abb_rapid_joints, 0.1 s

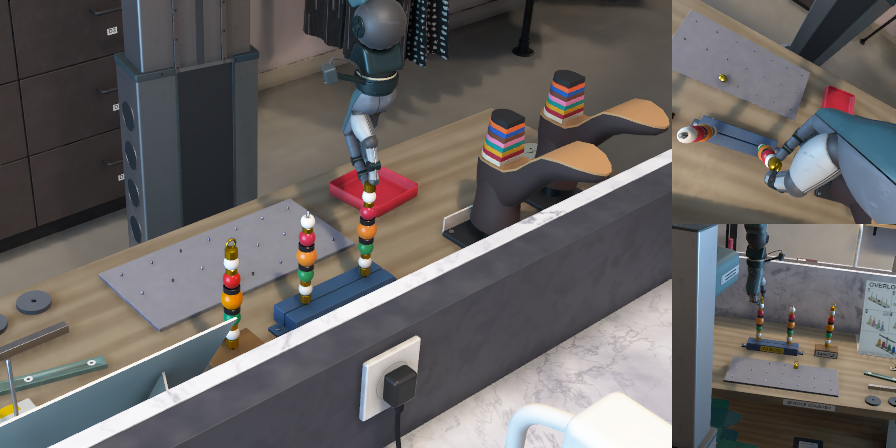R joints 0 65 85 30 -169, 625 -22 199, 59 -12 -80, -78 15 -60, 10, tips 16 27 124, 16 60 125, 7 44 72. Torso joints 936. Base. Camera 1838 -828 1048, -72 44 -54, 50 86 4
MoveAbsJ [0.1,65.0,84.7,30.3,-168.9], vmax, fine, tool0;
g_MoveTo 10.0;
Set_thumb [15.5,27.1,124.3];
Set_index [15.8,60.2,124.6];
Set_middle [6.5,44.0,71.5];
Set_torso [936.4];
Set_base [0.0,0.0,0.0];

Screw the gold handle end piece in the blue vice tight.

MoveAbsJ [-0.4,65.3,84.1,30.7,-162.6], vmax, fine, tool0;
g_MoveTo 0.0;
Set_thumb [16.5,43.1,119.8];
Set_index [17.8,47.6,120.2];
Set_middle [6.5,44.0,69.3];
Set_base [0.1,0.0,0.0];
